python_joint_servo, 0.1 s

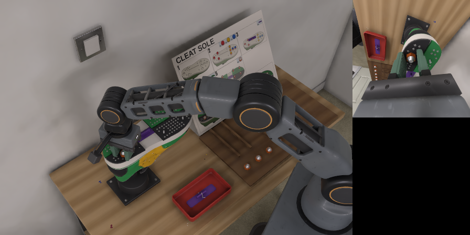R joints -18 43 68 0 68 99, 599 180 226, 0 1 -100, 99 17 1, 27. Torso joints 516. Camera 141 633 1118, 34 -54 -77, -85 -52 -1
arm.servo_j([-0.321, 0.754, 1.192, 0.004, 1.189, 1.720])
arm.gripper.move(0.027)
torso.move(0.516)

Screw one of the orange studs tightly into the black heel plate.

arm.servo_j([-0.322, 0.754, 1.191, 0.002, 1.190, 1.228])
